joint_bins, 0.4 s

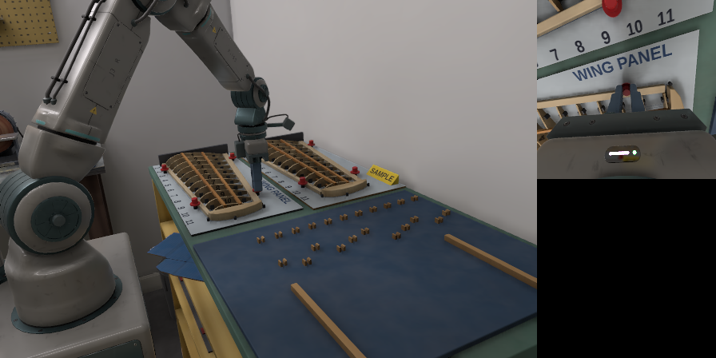R joints -20 29 12 106 -8 46 48, 486 243 32, 0 0 -100, -19 -98 0, 13. Torso joints 510. Base. Camera 161 -662 387, 34 88 -34, 92 -39 -7

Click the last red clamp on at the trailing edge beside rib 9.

126 135 126 129 126 121 129 0 128 128 128 128
